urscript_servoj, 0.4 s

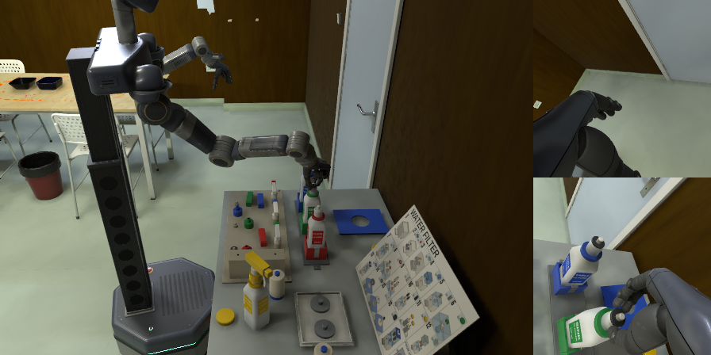R joints -5 48 48 73 1 -93 -71, 588 -304 202, 3 -3 -100, 82 57 1, 25, tips 15 26 124, 24 66 125, 7 67 125, -10 42 58, -22 41 53. L joints 94 65 -69 107 46 -86 37, 412 500 313, 0 0 -100, -79 -62 0, 96, tips 15 12 123, 21 -106 124, 4 -106 125, -13 -107 122, -28 -104 102. Torso joints 667. Base. Camera 104 -1419 986, 23 82 -53, 96 -27 0
servoj([-0.0905, 0.8418, 0.8377, 1.2711, 0.0143, -1.6309, -1.2466]) # right
rq_move(189) # right
set_thumb([0.015, 0.026, 0.124]) # right
set_index([0.024, 0.066, 0.125]) # right
set_middle([0.007, 0.067, 0.125]) # right
set_ring([-0.010, 0.042, 0.058]) # right
set_little([-0.022, 0.041, 0.053]) # right
servoj([1.6343, 1.1399, -1.2119, 1.8612, 0.8059, -1.5057, 0.6534]) # left
rq_move(0) # left
set_thumb([0.015, 0.012, 0.123]) # left
set_index([0.021, -0.106, 0.124]) # left
set_middle([0.004, -0.106, 0.125]) # left
set_ring([-0.013, -0.107, 0.122]) # left
set_little([-0.028, -0.104, 0.102]) # left
set_torso([0.667])
set_base([0.000, 0.000, 0.0000])

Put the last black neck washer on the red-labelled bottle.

servoj([-0.0981, 0.8622, 0.8301, 1.3167, -0.0006, -1.6646, -1.2012]) # right
rq_move(178) # right
set_thumb([0.015, 0.025, 0.124]) # right
set_index([0.024, 0.068, 0.125]) # right
set_middle([0.007, 0.069, 0.125]) # right
set_ring([-0.010, 0.041, 0.063]) # right
set_little([-0.021, 0.039, 0.057]) # right
set_base([0.000, 0.000, 0.0001])
